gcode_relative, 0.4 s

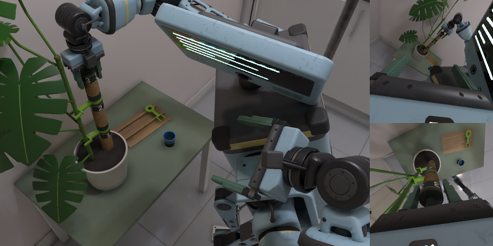R 565 -119 511, 0 1 -100, -63 -77 0, 56. L 157 256 724, 71 -52 -47, -34 -84 41, 110. Base. Camera 224 615 1226, 4 -64 -77, -100 -8 2

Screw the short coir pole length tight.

T1 G91 G1 X0.2 Y-0.1 Z0.2 A-0.1 B-0.6 C46.8 S56.3
